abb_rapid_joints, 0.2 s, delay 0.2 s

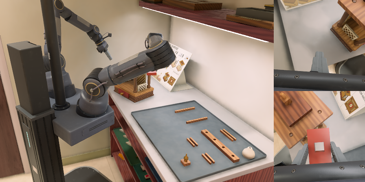R joints 62 42 88 110 123 -60 -5, 466 -184 228, 31 35 -88, 74 -67 0, 53. L joints 13 23 2 100 9 38 109, 528 245 187, 36 -36 -86, -76 -65 -4, 0. Torso joints 540. Base. Camera -566 -1025 707, 67 61 -42, 68 -73 1
T_ROB_R: MoveAbsJ [61.7,41.9,88.3,110.1,123.4,-59.8,-5.2], vmax, fine, tool0;
T_ROB_R: g_MoveTo 53.4;
T_ROB_L: MoveAbsJ [13.2,22.8,2.3,99.5,8.6,37.9,109.2], vmax, fine, tool0;
T_ROB_L: g_MoveTo 0.0;
Set_torso [540.3];
Set_base [0.0,0.0,0.0];

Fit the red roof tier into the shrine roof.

T_ROB_R: MoveAbsJ [38.2,46.9,82.7,93.6,126.7,-73.5,-15.8], vmax, fine, tool0;
T_ROB_R: g_MoveTo 43.5;
T_ROB_L: MoveAbsJ [13.2,22.7,2.3,99.6,8.6,37.9,109.1], vmax, fine, tool0;
